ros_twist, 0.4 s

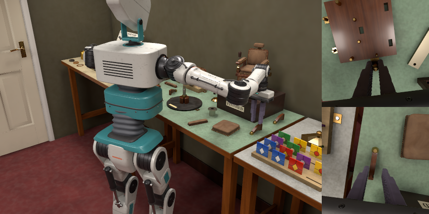R 293 -564 62, 0 0 -100, 35 94 0, 32. L 536 313 39, 1 0 -100, -38 -93 -1, 14. Base. Camera -1134 -848 753, 79 46 -40, 49 -87 -4

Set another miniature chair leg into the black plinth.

right_twist: {linear: {x: 0.000, y: 0.000, z: 0.000}, angular: {x: 0.00, y: 0.00, z: 0.00}}
right_gripper: {position: 0.032}
left_twist: {linear: {x: -0.002, y: 0.001, z: 0.005}, angular: {x: 0.00, y: 0.00, z: 0.00}}
left_gripper: {position: 0.033}
cmd_vel: {linear: {x: 0.000, y: 0.000}, angular: {z: 0.000}}
